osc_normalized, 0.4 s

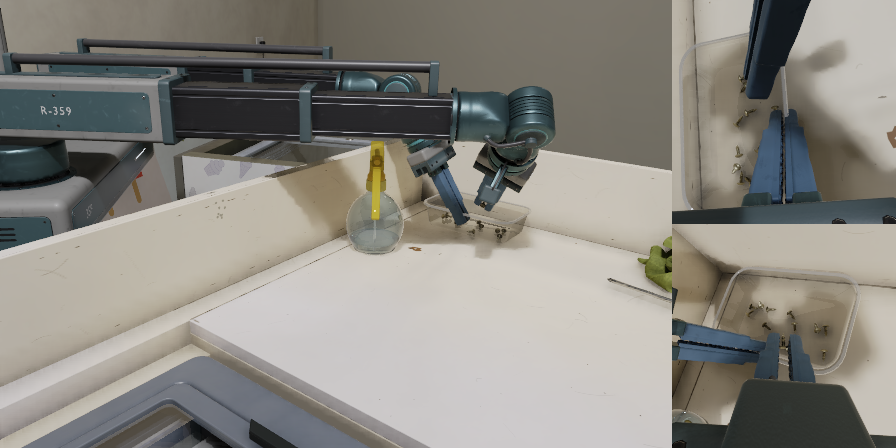R 787 -155 1039, 5 69 -72, 79 -47 -40, 9. L 754 -135 1005, 45 -23 -86, -70 -69 -18, 2. Camera 444 -1089 1356, 9 93 -35, 100 -9 1

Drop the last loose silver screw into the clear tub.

[0.094, 0.201, -0.123, -0.210, 0.064, 0.239, 0.31, 0.000, 0.003, -0.002, 0.000, 0.000, 0.000, 1.00]
